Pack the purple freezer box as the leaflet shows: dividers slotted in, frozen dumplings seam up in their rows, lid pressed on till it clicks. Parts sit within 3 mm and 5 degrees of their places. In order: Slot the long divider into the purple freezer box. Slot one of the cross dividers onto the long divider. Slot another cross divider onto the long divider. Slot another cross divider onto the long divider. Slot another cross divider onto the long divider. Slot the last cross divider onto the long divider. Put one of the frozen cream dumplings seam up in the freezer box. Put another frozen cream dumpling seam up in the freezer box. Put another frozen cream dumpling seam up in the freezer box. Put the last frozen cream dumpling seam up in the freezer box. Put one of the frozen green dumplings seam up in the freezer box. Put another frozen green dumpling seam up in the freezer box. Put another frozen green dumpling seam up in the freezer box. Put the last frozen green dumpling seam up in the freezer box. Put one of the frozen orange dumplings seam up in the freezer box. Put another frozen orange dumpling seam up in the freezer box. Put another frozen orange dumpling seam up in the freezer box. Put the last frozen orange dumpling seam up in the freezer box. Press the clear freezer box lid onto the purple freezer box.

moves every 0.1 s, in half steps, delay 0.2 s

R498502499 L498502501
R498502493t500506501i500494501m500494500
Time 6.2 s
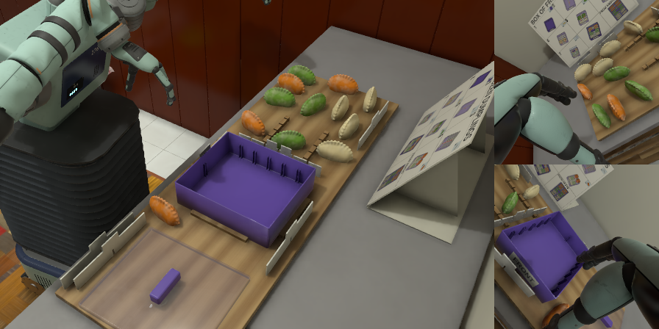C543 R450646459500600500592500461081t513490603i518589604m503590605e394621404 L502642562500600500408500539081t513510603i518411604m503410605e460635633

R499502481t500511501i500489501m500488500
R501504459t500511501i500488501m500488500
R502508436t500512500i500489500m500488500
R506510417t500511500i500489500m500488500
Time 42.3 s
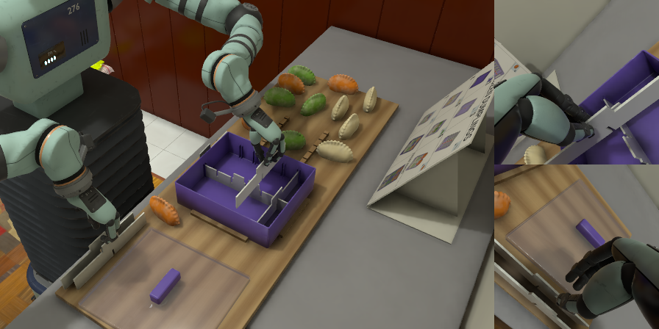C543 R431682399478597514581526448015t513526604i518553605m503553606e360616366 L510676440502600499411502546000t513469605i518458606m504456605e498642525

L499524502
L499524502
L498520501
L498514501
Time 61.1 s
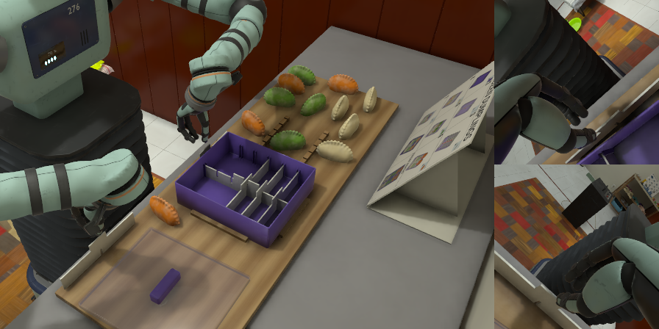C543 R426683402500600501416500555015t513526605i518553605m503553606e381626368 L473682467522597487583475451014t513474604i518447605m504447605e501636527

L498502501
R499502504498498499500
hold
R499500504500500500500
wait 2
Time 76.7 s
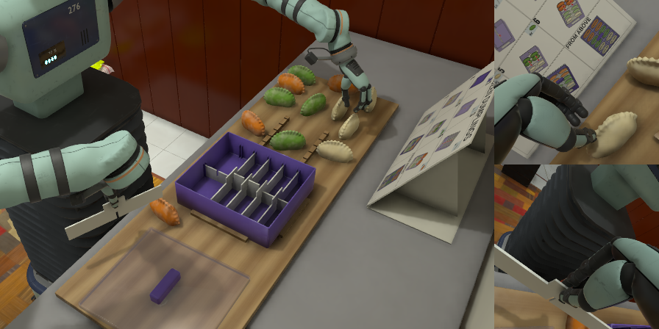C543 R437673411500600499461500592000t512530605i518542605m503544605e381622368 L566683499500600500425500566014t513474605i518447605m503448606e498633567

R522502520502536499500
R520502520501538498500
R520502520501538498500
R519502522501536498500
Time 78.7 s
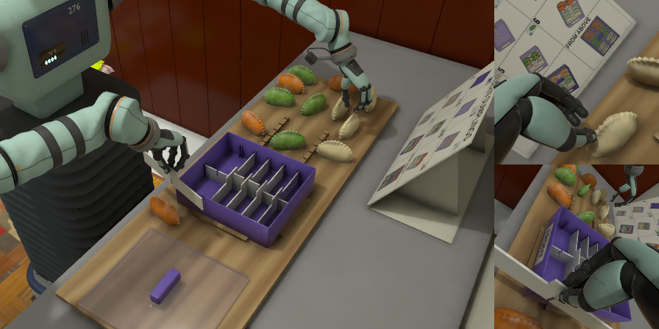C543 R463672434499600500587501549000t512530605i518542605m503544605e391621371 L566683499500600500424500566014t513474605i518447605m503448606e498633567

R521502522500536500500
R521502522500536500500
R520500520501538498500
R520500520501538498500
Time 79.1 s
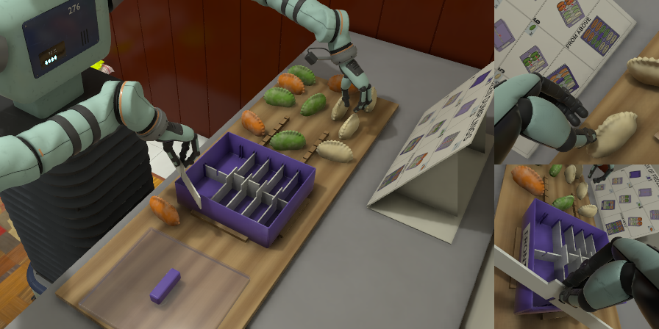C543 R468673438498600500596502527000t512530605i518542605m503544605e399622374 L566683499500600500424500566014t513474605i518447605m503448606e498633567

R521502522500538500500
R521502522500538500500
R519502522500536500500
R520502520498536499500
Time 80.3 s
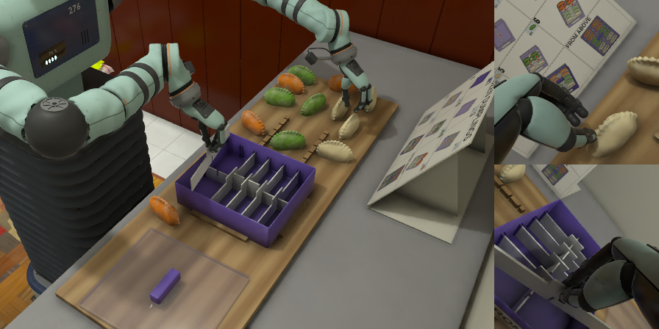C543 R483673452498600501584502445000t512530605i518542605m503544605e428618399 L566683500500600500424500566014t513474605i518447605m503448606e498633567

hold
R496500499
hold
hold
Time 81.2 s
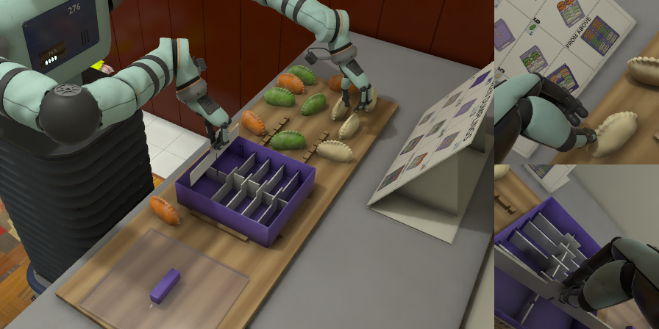C543 R484674454498600501578502437000t512530605i518542605m503544605e431617403 L566683500500600500424500566014t513474605i518447605m503448606e498633567

R496500499501500498500
hold
R498502499
hold
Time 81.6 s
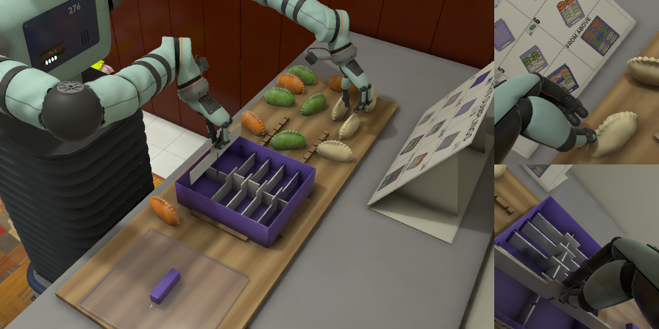C543 R484673454499600501578502437000t512530605i518542605m503544605e431617403 L566683500500600500425500566014t513474605i518447605m503448606e498633567

R496502499502502499500
R496504499502504499500
R496510499
R496518499
R498522499
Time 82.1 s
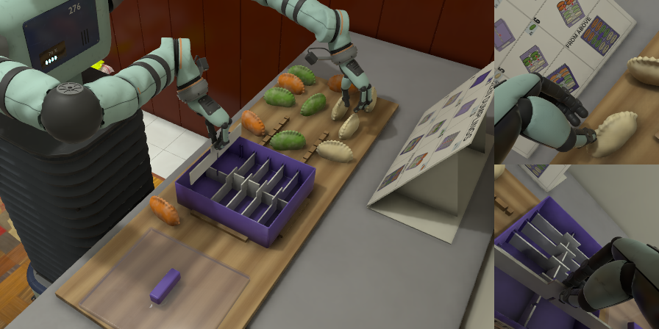C543 R484674454499600502577502436000t512530605i518542605m503544605e431617403 L566683500500600500424500566014t513474605i518447605m503448606e498633567

R498524499
R496526499
R496524499
R498518499
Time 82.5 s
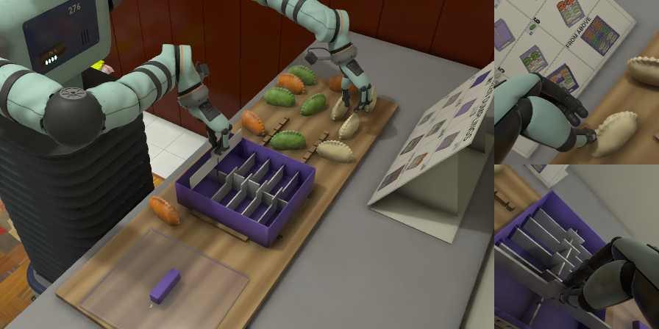C543 R484680453499600502577502436000t512530605i518542605m503544605e431621404 L566683500500600500424500566014t513474605i518447605m503448606e498633567

R498514499
R498512499
R498510499
hold
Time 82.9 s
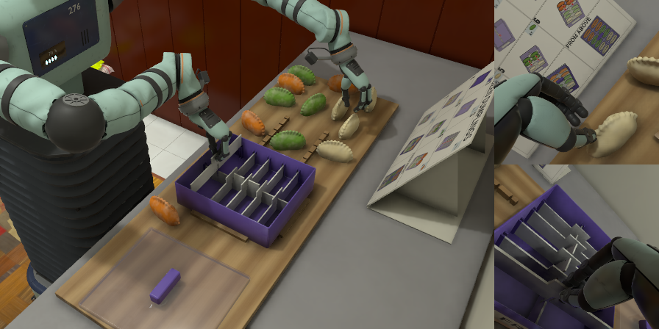C543 R484683453499600502577502436000t512530605i518542605m503544605e431623404 L566683500500600500424500566014t513474605i518447605m503448606e498633567

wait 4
R496500499
hold
hold
R497510497
R497518497501500502500
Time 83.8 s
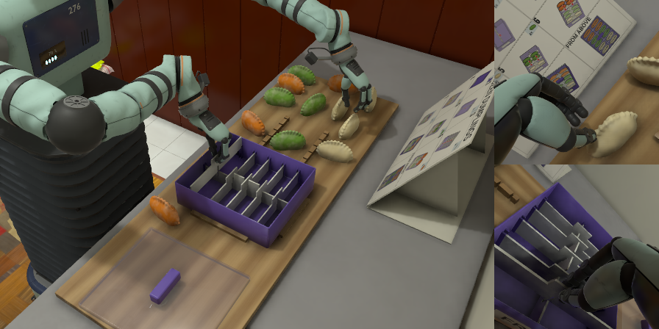C543 R484683453499600502577502436000t512530605i518542605m503544605e431623404 L566683500500600500424500566014t513474605i518447605m503448606e498633567

R498518499
R498516499
R498512499
R498510501
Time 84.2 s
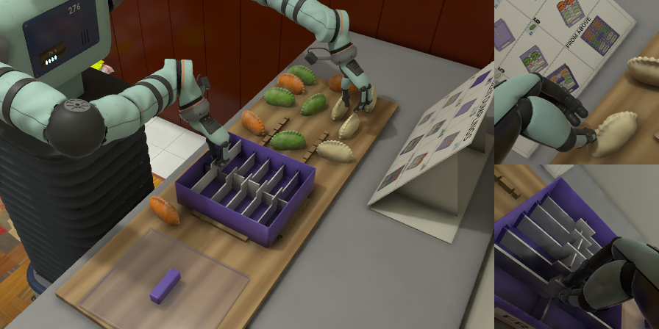C543 R484687453498600503576503436000t512530605i518542605m503544605e430626404 L566683500500600500424500566014t513474605i518447605m503448606e498633567

hold
hold
hold
R498510499
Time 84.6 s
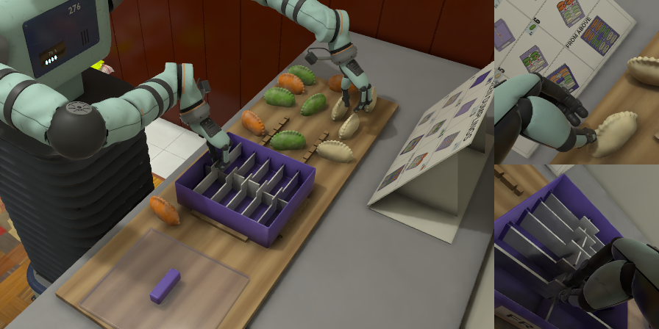C543 R484688453498600503577503436000t512530605i518542605m503544605e430627404 L566683500500600500424500566014t513474605i518447605m503448606e498633567

R498516499499500502500
R498516499
R498512499501500502500t501505499m500499500
R498508499t500502500
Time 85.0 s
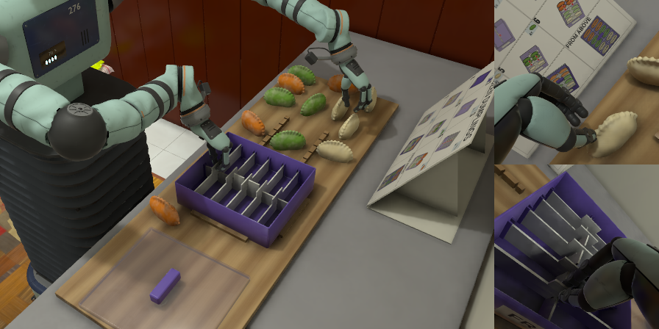C543 R484691453497600502577504436000t512530605i518542605m503544605e430628405 L566683500500600500424500566014t513474605i518447605m503448606e498633567

Rt500499500i500501500m500501500
Rt500499500i500502501m500502500
Rt500498500i500503501m500503500
Rt500498500i500504501m500503500
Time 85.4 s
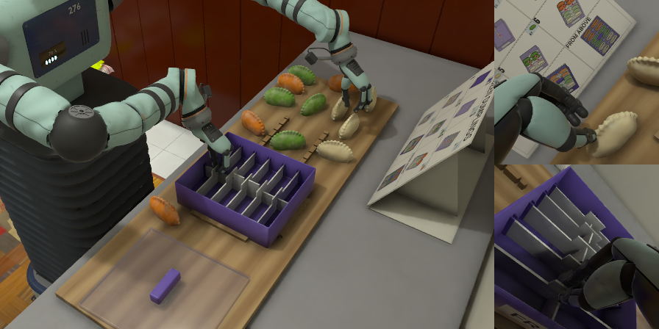C543 R484692453496600503576505436002t512529605i518541605m503545605e430629405 L566683500500600500424500566014t513474605i518447605m503448606e498633567

Rt501495500i500508501m500506500
Rt501496499i500511500m500506500
Rt501499499i500512501
hold
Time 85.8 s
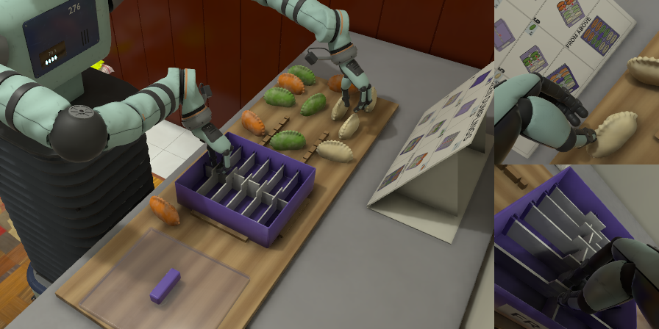C543 R484692453496600503576505436011t513525605i518547607m503551605e430629405 L566683500500600500424500566014t513474605i518447605m503448606e498633567

Rt500501500i500502499
R496492499499500498500 L499512498
R497478497 L501524496500498500500
R493462486497494495500 L501530498
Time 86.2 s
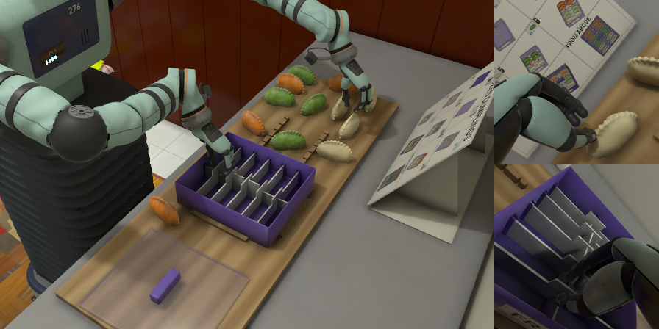C543 R484691453496600503576505436015t513525605i518554606m503553605e430628405 L566683500500600500424500566014t513474605i518447605m503448606e498634567

R489452470495486495500 L498530499t500496499i500502500m500503499
R484462450497476495500 L496524499501498498500t500493499i500505500m500506499
R480478435499470498500 L496518499
R478490428500466500500 Li500505500m500505500
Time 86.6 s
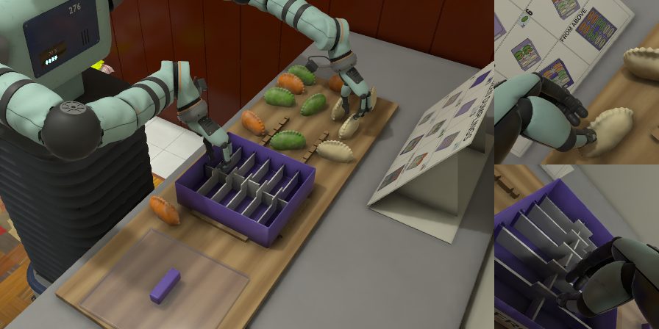C543 R483682447500600500583500444015t513526605i518553606m503553605e426623397 L567690499500600500423500564009t513471604i518449605m503450605e497637566

R478494428500464500500 Lt500500501i500505500m500505500
R478496428500464500500 Lt500502500i500505500m500499500
R478496428500466500500 L498502499t500499500i500503500m501501500
R478496428500466500500 Lt501494498i500501499m501501499
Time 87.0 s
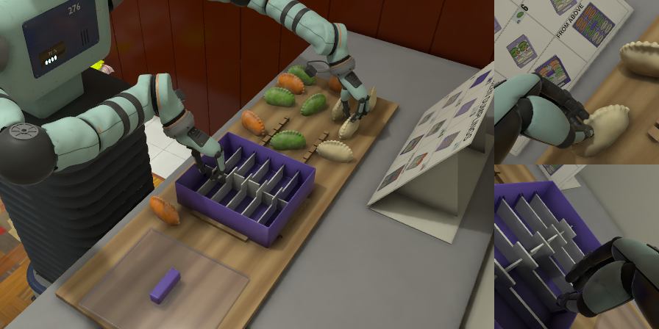C543 R479680433500600500594500465015t513526605i518553606m503553605e410623381 L567691499500600500423500564003t512470605i518454606m503454606e497637565

R478496428500466500500
R478496428500466500500 Lt501494498i500502499m500503499
R478496428499464502500 Lt500495499
R478496428499464502500
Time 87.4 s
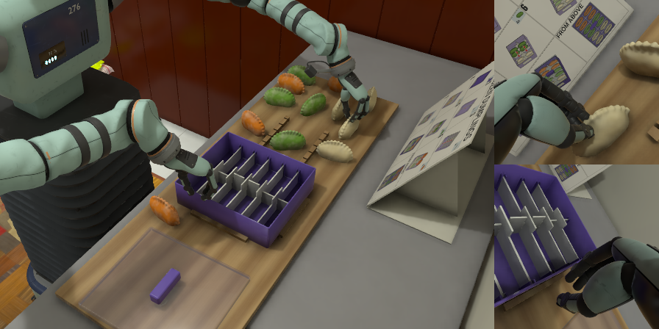C543 R474679417501600500600499490015t513526605i518553606m503553605e393620371 L567691499500600500423500564002t513469604i518454605m504454605e497637565

R478496428500464500500
R481496433500466500500
R483496438500470500500
R486498453500478500500
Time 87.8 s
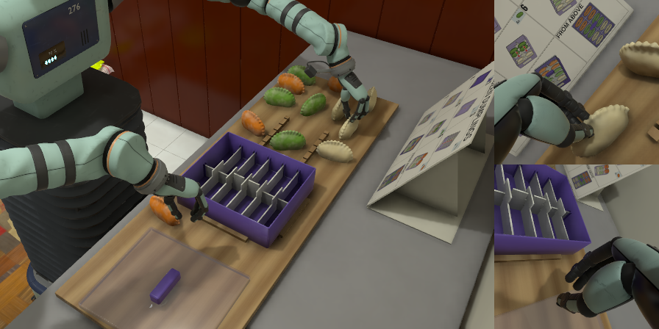C543 R469677400500600500598500520015t513526605i518553606m503553605e381615368 L567691499500600500423500564002t513469605i518454606m503454605e497637565

R489500472500486500500
R493500488500492500500
hold
hold
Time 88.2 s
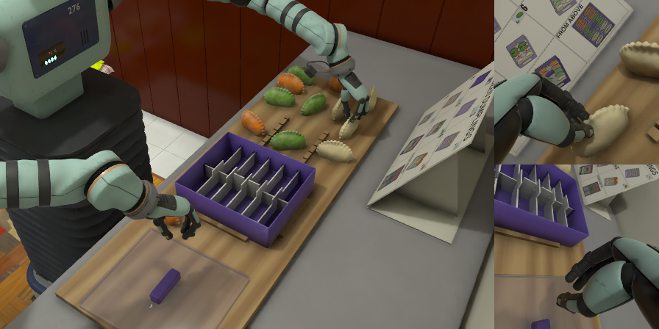C543 R467677392500600500595500531015t513526605i518553606m503553605e377615367 L567691499500600500423500564002t513469605i518454606m503455605e497637565

R499502502
hold
L498490501
L498474499
L493448496
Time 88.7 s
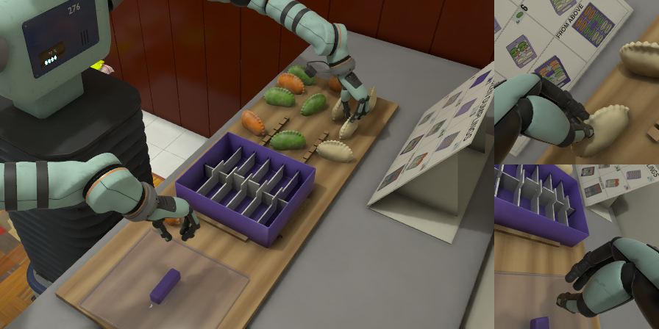C543 R467677392500600500595500532015t513526605i518553606m503553605e377615367 L567691499500600500423500564001t513468605i518454606m503455605e497637566

L483426493
L460426479501500502500
L437438465501498502500
L419460454501496502500
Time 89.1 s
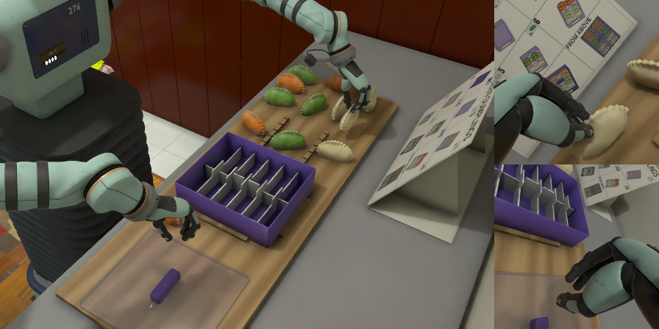C543 R467677392500600500595500532015t513526605i518553606m503553605e377615367 L564679498500600500423500564001t513468605i518454606m503455605e498630568

L409484447503496505500
L405496444503498505500
L405500444503498505500
L405502446503496505500
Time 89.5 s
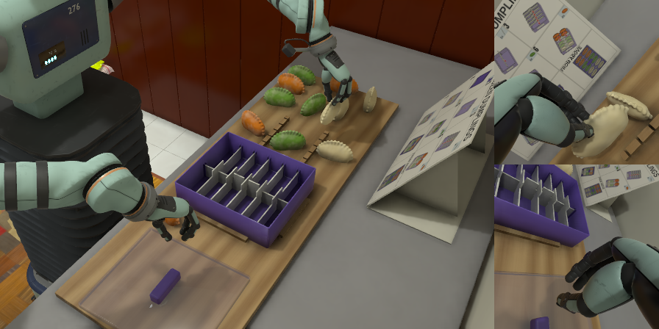C543 R467677392500600500595500532015t513526605i518553606m503553605e377615367 L546672487498600502422498562001t513468605i518454606m503455605e499627568

L405500446501496504500
L405502446503498505500
L405502444503498505500e514498446
L405500444501496504500
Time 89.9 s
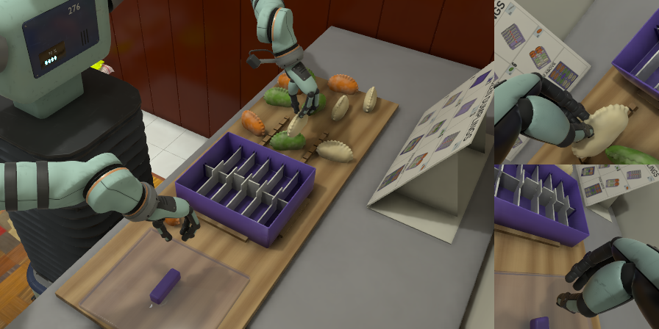C543 R467677392500600500595500532015t513526605i518553606m503553605e377615367 L526672475496600503420495560001t513468605i518454606m503455605e501629561

L405500446503496505500
L405500446503498505500
L407500446503498505500
L407502446503496505500
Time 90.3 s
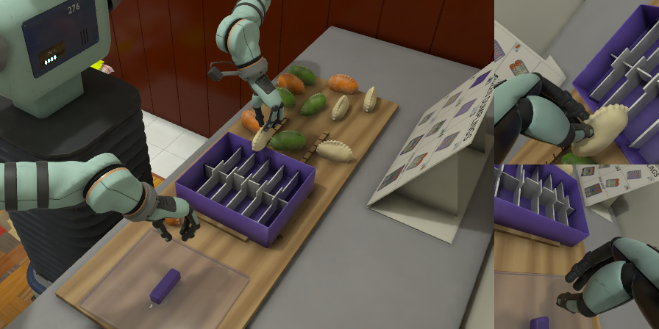C543 R467677392500600500595500532015t513526605i518553606m503553605e377615367 L502672461492600505419491558001t513468605i518454606m503455605e503629546

L407502446
L412506450501496502500
L423510457501496504500
L444508469501498502500
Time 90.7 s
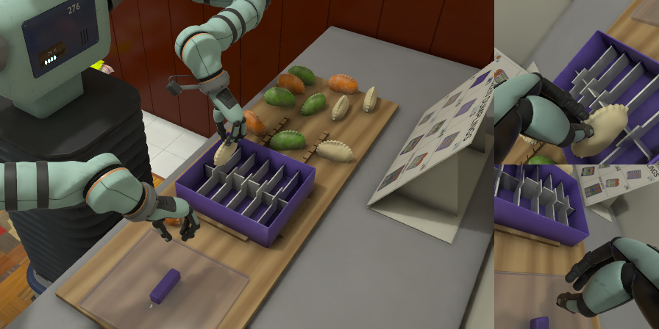C543 R467677392500600500595500532015t513526605i518553606m503553605e377615367 L482672450490599507417488555001t513468605i518454606m503455605e502628526

L463506482
L483502493499500502500
L494502500
hold
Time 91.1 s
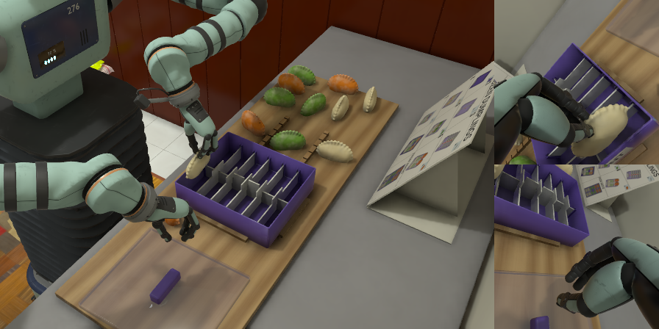C543 R467677392500600500595500532015t513526605i518553606m503553605e377615367 L474674444489599508417486554001t513468605i518454606m503455605e500627517

hold
hold
hold
hold
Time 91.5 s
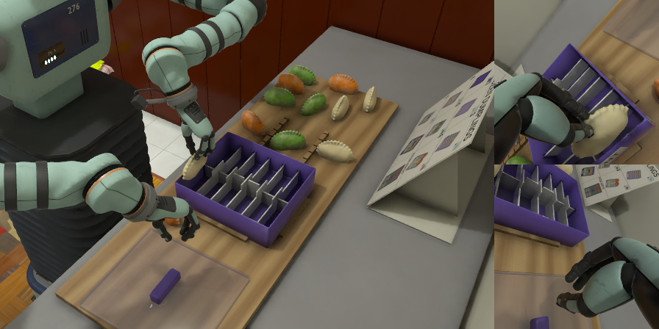C543 R467677392500600500595500532015t513526605i518553606m503553605e377615367 L473674444488599508417486554001t513468605i518454606m503455605e500627517

L501502502
hold
hold
hold
